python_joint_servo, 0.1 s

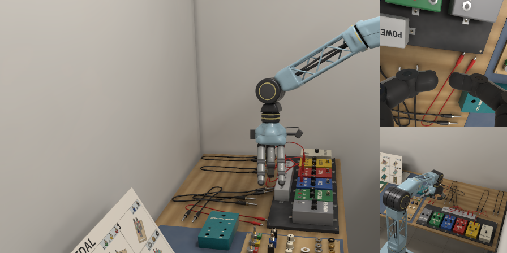R joints 4 15 8 108 7 59 -106, 632 64 131, -3 13 -99, -28 95 13, 13, tips 0 -19 158, 30 125 157, 0 17 160, -30 123 159. Torso joints 320. Base. Camera 241 1500 722, 41 -87 -27, -91 -41 -5
arm.servo_j([0.067, 0.253, 0.133, 1.877, 0.117, 1.034, -1.854])
arm.gripper.move(0.013)
arm.move_thumb(0.000, -0.019, 0.158)
arm.move_index(0.030, 0.125, 0.157)
arm.move_middle(0.000, 0.017, 0.160)
arm.move_ring(-0.030, 0.123, 0.159)
torso.move(0.320)
base.move(0.000, 0.000, 0.000)

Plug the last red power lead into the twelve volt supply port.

arm.servo_j([0.033, 0.305, 0.154, 1.835, 0.162, 1.026, -1.767])
arm.gripper.move(0.012)
arm.move_thumb(0.000, -0.018, 0.158)
arm.move_index(0.030, 0.124, 0.157)
arm.move_middle(0.000, 0.016, 0.160)
arm.move_ring(-0.030, 0.125, 0.157)
